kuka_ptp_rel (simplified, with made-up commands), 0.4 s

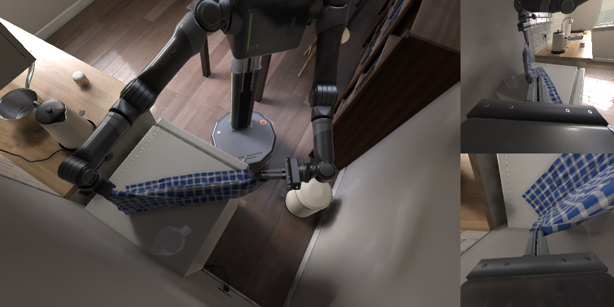R joints 48 59 33 35 -96 2, 524 -710 282, -1 -8 -100, 62 78 -7, 2. L joints 57 -8 30 83 -85 73, 601 -151 278, -26 -95 -16, -93 29 -21, 2. Torso joints 892. Camera 836 -354 1103, -38 11 -92, 25 97 1

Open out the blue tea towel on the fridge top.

R: PTP_REL {A1 0.40, A2 -0.10, A3 -0.59, A4 -0.32, A5 0.19, A6 -0.23}
R: GRIP(0.0)
L: PTP_REL {A1 0.22, A2 -0.04, A3 -0.49, A4 0.08, A5 0.11, A6 -0.25}
L: GRIP(0.3)
SET_torso({t1 -34.0})
